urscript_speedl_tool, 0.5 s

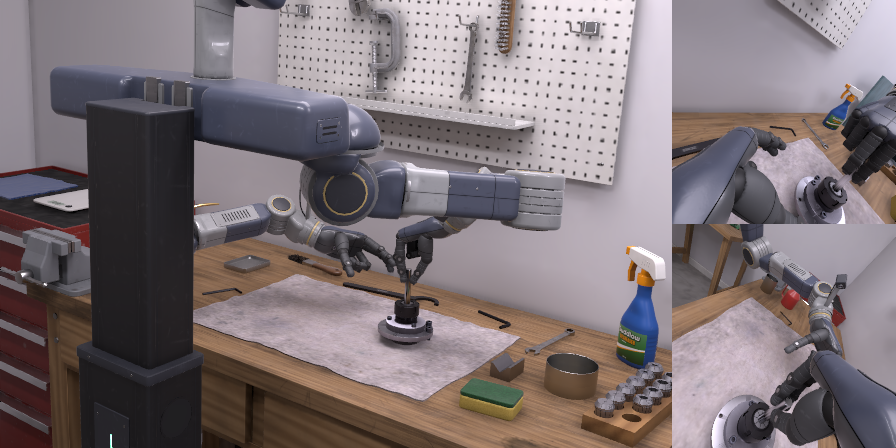R 167 539 1648, -12 99 2, -82 -11 57, 2, tips 15 34 124, 23 51 126, 6 52 125, -10 43 55, -22 42 50. L 97 560 1750, 51 47 -72, -81 0 -58, 93, tips 15 7 124, 24 -101 125, 7 -101 125, -10 -40 66, -22 -39 59. Base. Camera 677, 1 26 97, 100 -4 0

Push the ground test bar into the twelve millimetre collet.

speedl(in_tool([0.002, -0.002, 0.008, 0.00, 0.00, 0.00]), a=5) # right
rq_move(233) # right
set_thumb([-0.005, -0.033, 0.007]) # right
set_index([0.006, 0.028, 0.008]) # right
set_middle([0.000, 0.016, 0.005]) # right
set_ring([0.000, 0.000, 0.000]) # right
set_little([0.000, 0.000, 0.000]) # right
speedl(in_tool([0.000, 0.000, 0.000, 0.00, 0.00, 0.00]), a=5) # left
rq_move(7) # left
set_thumb([0.000, 0.000, 0.000]) # left
set_index([0.000, 0.000, 0.000]) # left
set_middle([0.000, 0.000, 0.000]) # left
set_ring([0.000, 0.000, 0.000]) # left
set_little([0.000, 0.000, 0.000]) # left
set_base([0.000, 0.000, 0.000])
